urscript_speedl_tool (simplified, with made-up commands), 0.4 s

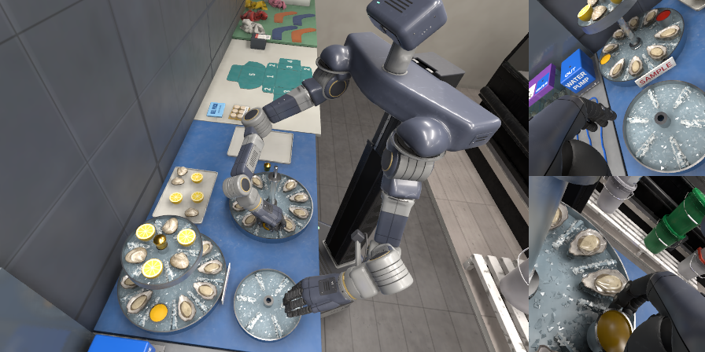R 73 858 563, 0 100 0, 99 0 -11, 41, tips 15 18 124, 24 74 125, 6 73 125, -10 43 56, -22 42 51. L 163 722 257, 0 100 0, 100 0 -2, 96, tips 15 12 123, 21 -106 124, 4 -106 125, -13 -107 122, -28 -104 102. Base. Camera 910, 5 73 68, 100 -6 0

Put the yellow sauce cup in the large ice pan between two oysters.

right: speedl(in_tool([-0.001, -0.001, 0.011, 0.00, 0.00, 0.00]), a=5)
right: rq_move(135)
right: set_thumb([-0.002, -0.044, 0.007])
right: set_index([0.001, 0.024, 0.003])
right: set_middle([0.000, 0.026, 0.005])
right: set_ring([0.000, 0.000, 0.000])
right: set_little([0.000, 0.000, 0.000])
left: speedl(in_tool([0.000, 0.000, 0.000, 0.00, 0.00, 0.00]), a=5)
left: rq_move(0)
left: set_thumb([0.000, 0.000, 0.000])
left: set_index([0.000, 0.000, 0.000])
left: set_middle([0.000, 0.000, 0.000])
left: set_ring([0.000, 0.000, 0.000])
left: set_little([0.000, 0.000, 0.000])
set_base([0.000, 0.000, 0.000])
